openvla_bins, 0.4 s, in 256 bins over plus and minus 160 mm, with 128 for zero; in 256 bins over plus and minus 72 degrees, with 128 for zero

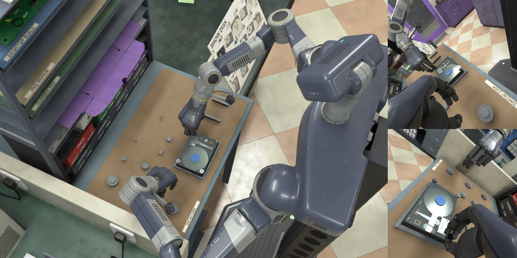R 1 4 1630, -2 48 88, -53 74 -42, 5, tips 15 35 124, 24 55 125, 6 55 125, -10 41 57, -22 41 52. L -92 202 1457, -2 48 87, -58 71 -41, 24, tips 15 -27 124, 24 -66 125, 7 -66 125, -10 -40 66, -21 -39 60. Base. Camera 2359, 3 -48 -88

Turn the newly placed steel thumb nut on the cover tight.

128 129 128 126 151 169 0 128 128 128 128 127 127 128 128 128 127 129 127 128 129 127 128 128 128 128 128 128 64 128 128 128 128 128 128 128 128 128 128 128 128 128 128 128 128 128 128
